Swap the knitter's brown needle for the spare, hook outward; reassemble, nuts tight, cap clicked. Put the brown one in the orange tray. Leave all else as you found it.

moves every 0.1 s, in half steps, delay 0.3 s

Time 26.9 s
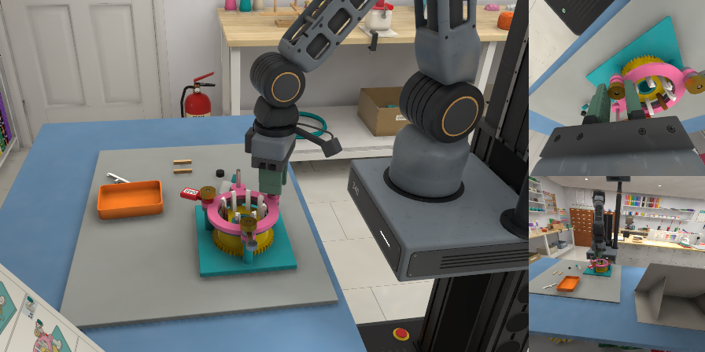C531 R506616436500600500483500401025e567511460

R500498500500508500500
R500500500500552500500
R500500500500596500500
R500500500500620500500
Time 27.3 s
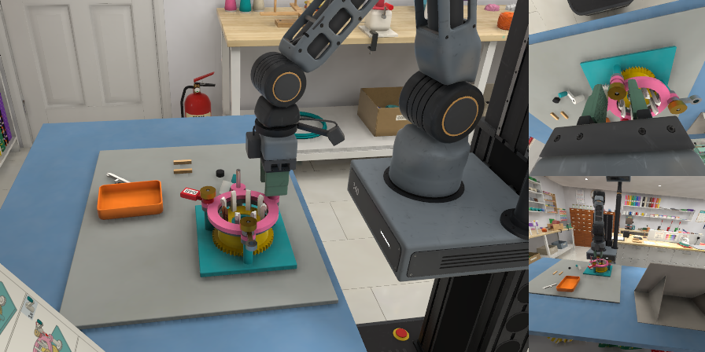C531 R507616436499600500517500401035e567511460

R500500500500624500500
R500500500500626500500
R500500500500624500500
R500500500500624500500
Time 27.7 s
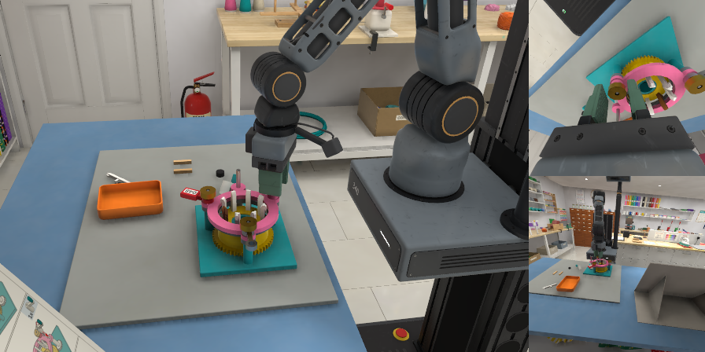C531 R507616436500600500461499408033e567511460

R500500500500624500500
R500500500500624500500
R500500500500624500500
R500500500500626500500
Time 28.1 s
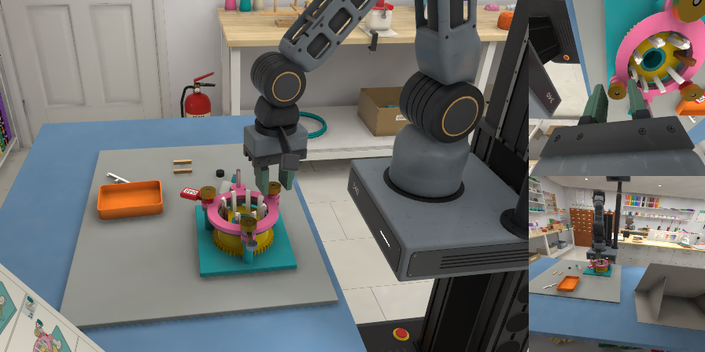C531 R507616436499600499401499484033e567511460

R500500500500626500500
R500500500501624498500
R500500500501624498500
R498500499500624500500
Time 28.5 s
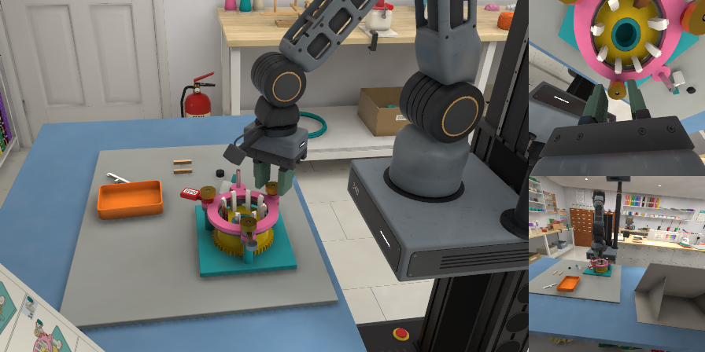C531 R507616436499600499426500568033e567511460

R500500500502624501500
R500500500502624501500
R500500500500624500500
R500500500499624502500
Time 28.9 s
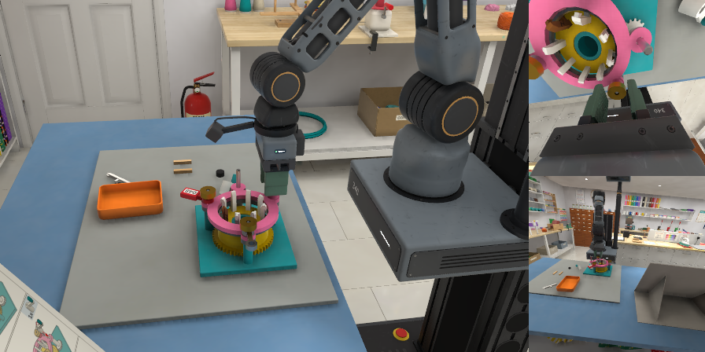C531 R506616436500600499507501600033e567511460

R500500500500624500500
R500500500500624500500
R500500500500624500500
R500500500502624501500
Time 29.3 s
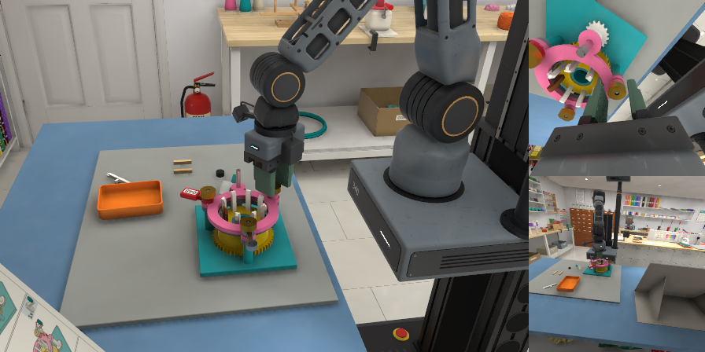C531 R507616436500600500575501566033e567511460

R500500500502616501467
R500500500500576500500
R500500500500530500500
hold
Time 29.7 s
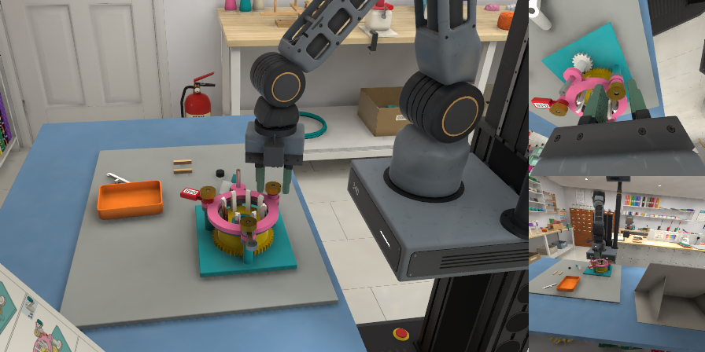C531 R507616436500600500596500472033e566511460

hold
R500500500
R500500500500492500500
R500500500500450500500
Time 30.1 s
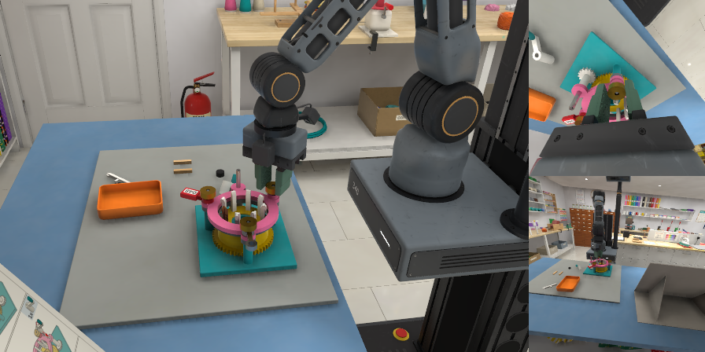C531 R506616436500600500587500450026e566511460

R500500500498404499500
R500500500498380499500
R500500500500376500500
R500500500500376500500
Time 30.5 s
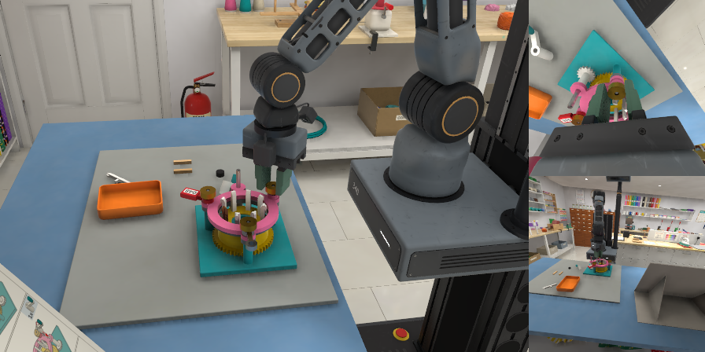C531 R506616436500600500596500472026e566511460

R500500500500376500500
R500500500498374499500
R500500500498374499500
R500500500500374500500
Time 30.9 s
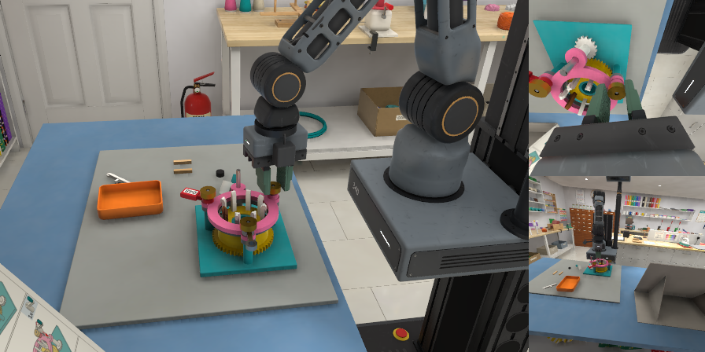C531 R507616436500600500582500557026e567511460

R500500500500376500500
R500500500500376500500
R500500500500376500500
R500500500500376500500
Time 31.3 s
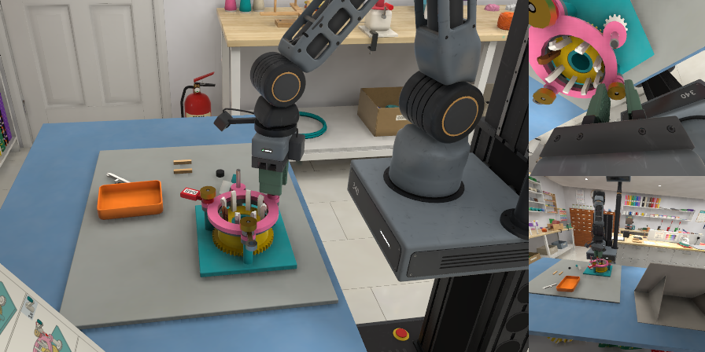C531 R507616436499600500506500600026e567511460

R500500500501374498500
R500500500501374498500
R500500500500374500500
R500500500498376499500
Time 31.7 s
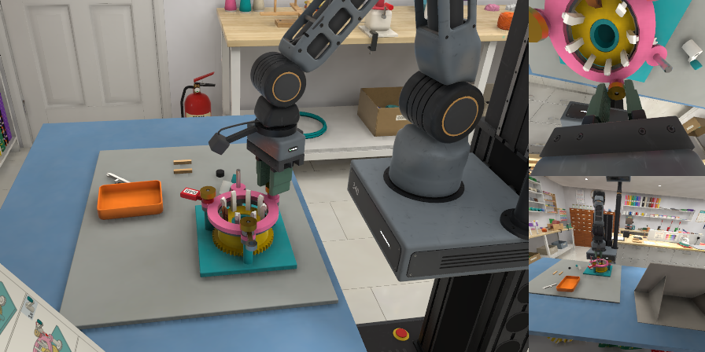C531 R507616436499600500434500575026e567511460

R500500500498376499500
R500500500500376500500
R500500500500374500500
R500500500500374500500
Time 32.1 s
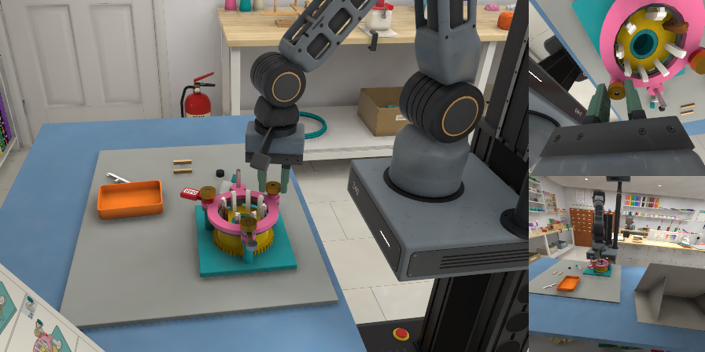C531 R506616436500600499401499484026e567511460

R500500500500376500500
R500500500500376500500
R500500500500384500510
R500500500500424500508
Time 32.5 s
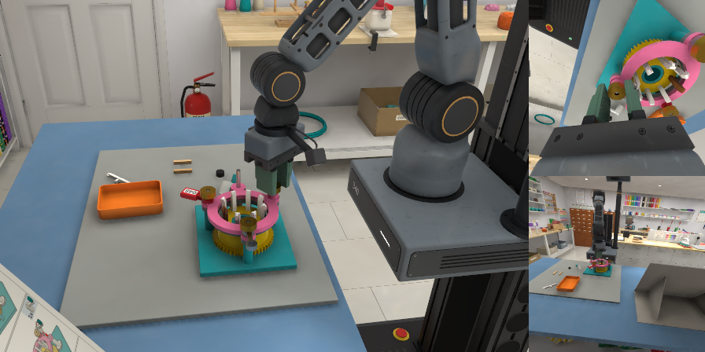C531 R506616436500600500452499412026e567511460

hold
hold
hold
R500500500500500500500
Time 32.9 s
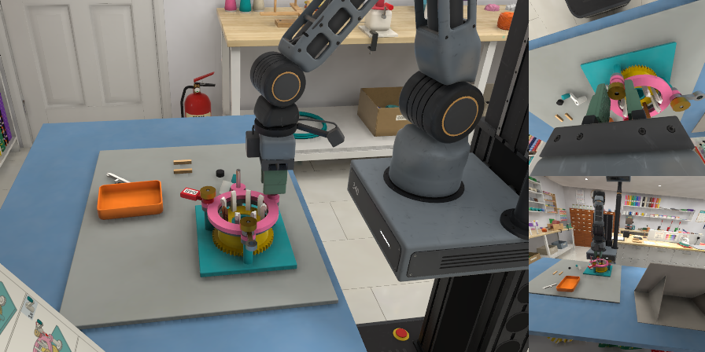C531 R506616436499600500516500401026e567511460

hold
hold
R500500500500550500500
R500500500500600500500
R500500500500624500500
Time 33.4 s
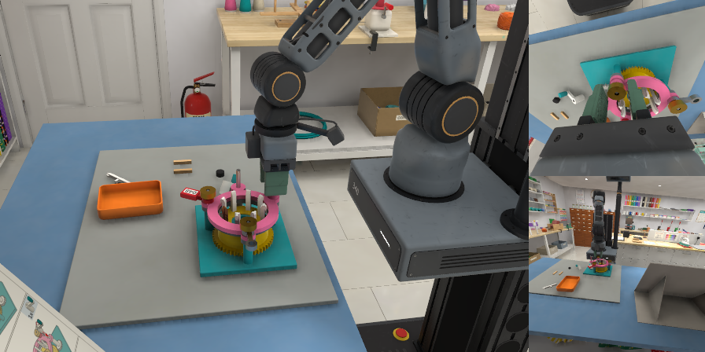C531 R506616436499600500517500401034e567511460

R500500500500624500500
R500500500500624500500
R500500500500626500500
R500500500500626500500
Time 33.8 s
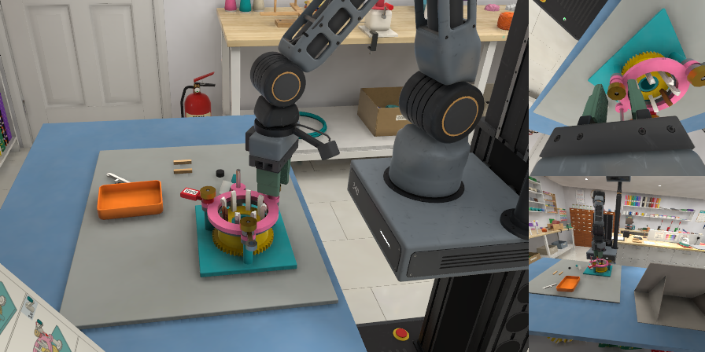C531 R506616436500600499442499419034e567511460

R500500500500624500500
R500500500500624500500
R500500500501624498500
R500500500501624498500
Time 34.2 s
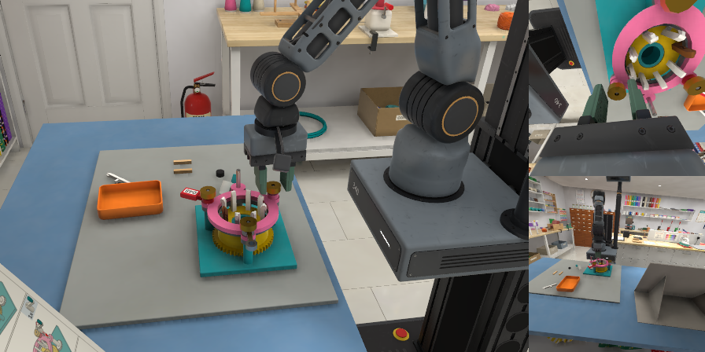C531 R506616436499600499400499495034e567511460

R500500500502626501500
R500500500502624501500
R500500500500624500500
R500500500500624500500
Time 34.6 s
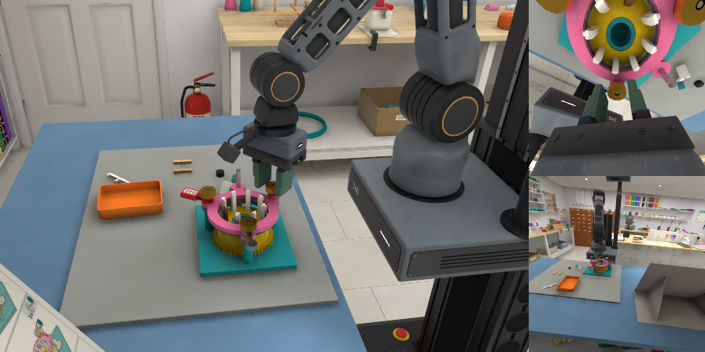C531 R506616436500600500434500575034e567511460

R500500500500624500500
R500500500500624500500
R499500502500624500500
R500500500502624501500
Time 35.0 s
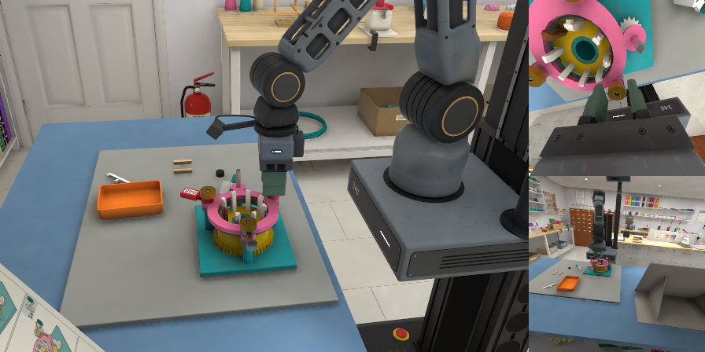C531 R507616436500600500507500600034e567511460

R500500500502626501500
R500500500500626500500
R500500500499616502466
R500500500500574500500
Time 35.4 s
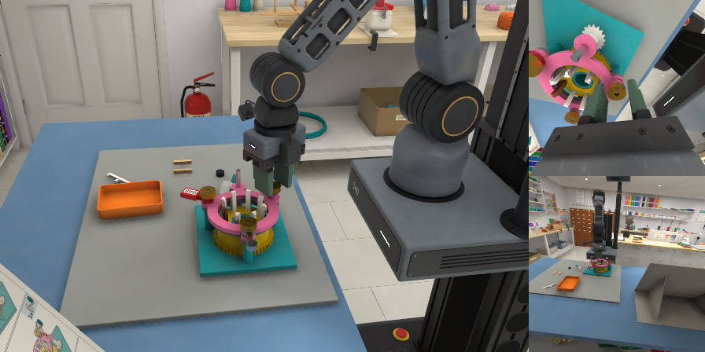C531 R507616436500600500588500547034e566511460

R500500500500528500500
hold
hold
hold
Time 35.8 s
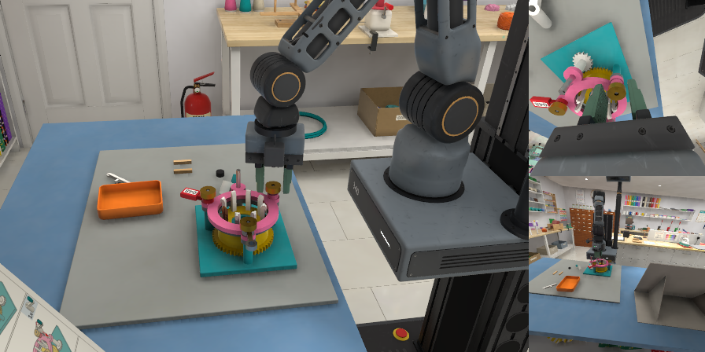C531 R506616436500600499600500493028e566511460

R500500500500492500500
R500500500500450500500
R500500500500404500500
R500500500500382500500
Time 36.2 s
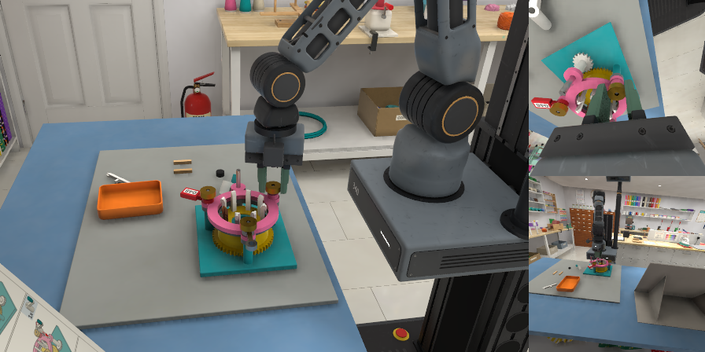C531 R506616436500600499600500495026e567511460

R500500500500376500500
R500500500500376500500
R500500500500374500500
R500500500500376500500
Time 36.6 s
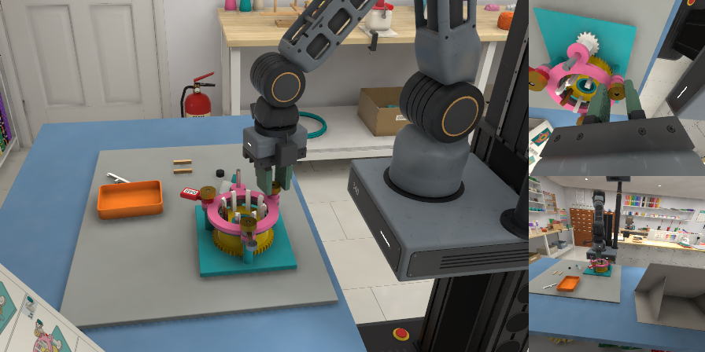C531 R507616436500600500575501566025e567511460

R500500500500376500500
R500500500500376500500
R500500500501374498500
R500500500501374498500
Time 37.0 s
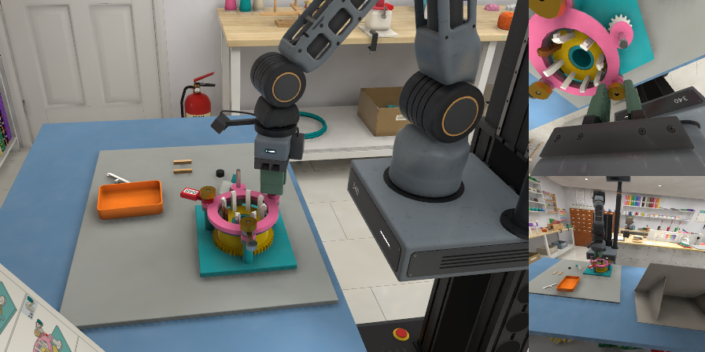C531 R507616436499600500506500600025e567511460

R500500500500374500500
R500500500498376499500
R500500500498376499500
R500500500500376500500
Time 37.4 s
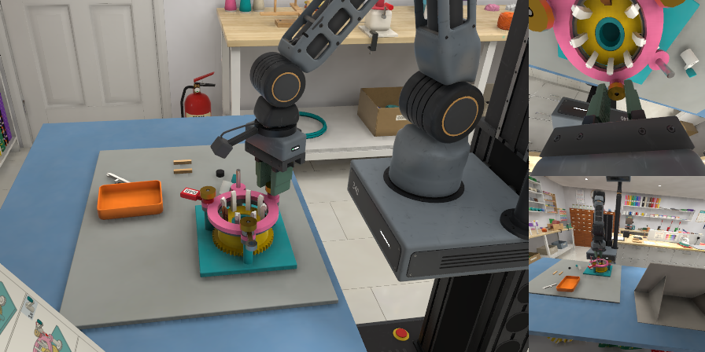C531 R507616436499600500418500558025e567511460

R500500500500376500500
R500500500500376500500
R500500500501374498500
R500500500501374498500
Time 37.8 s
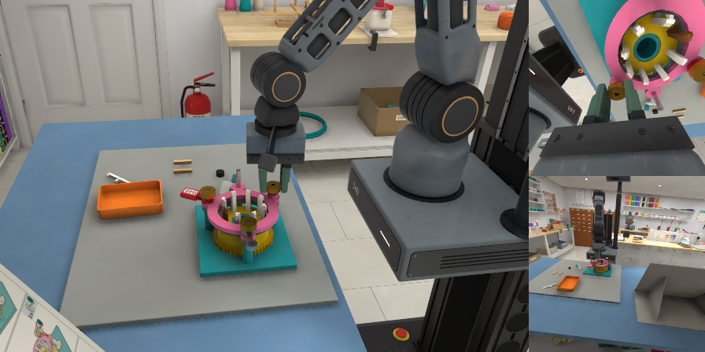C531 R506616436499600500404499473025e567511460

R500500500500376500500
R500500500500376500500
R500500500501382498510
R500500500501426498508
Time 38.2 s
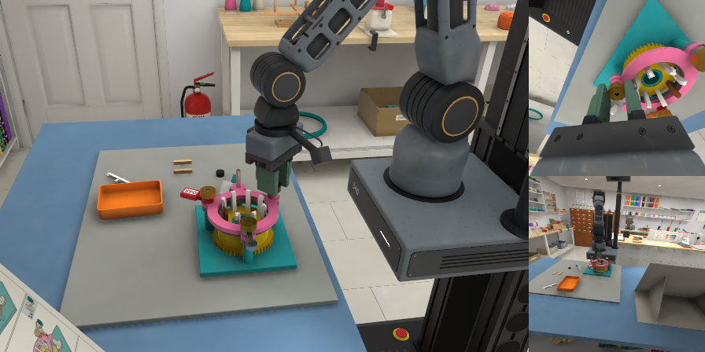C531 R506616436499600500451500413025e567511460

R500500500500470500500
hold
R500500500500508500500
R500500500500552500500
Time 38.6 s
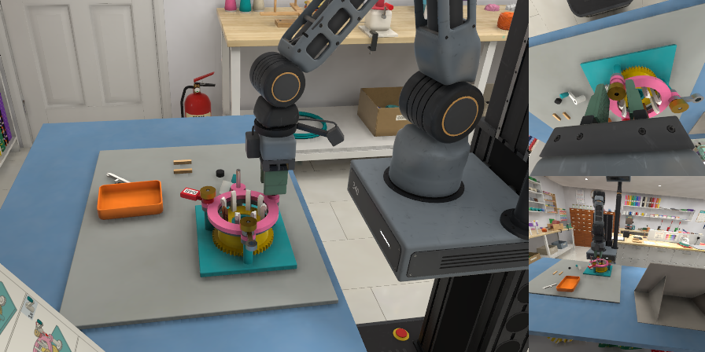C531 R506616436500600500517500401035e567511460

R500500500500596500500
R500500500500620500500
R500500500500624500500
R500500500500626500500
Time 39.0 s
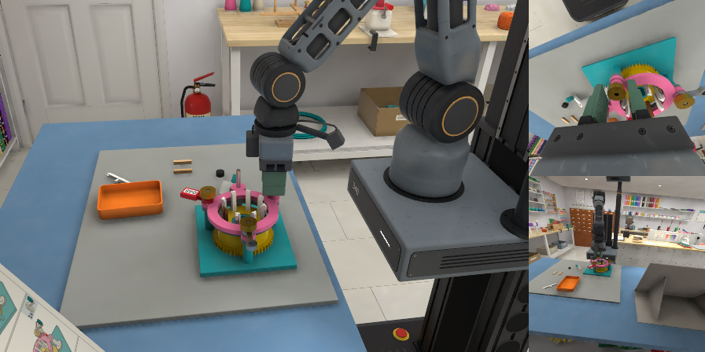C531 R506616436500600500482500402033e567511460

R500500500500626500500
R500500500500624500500
R500500500502624501500
R500500500502624501500
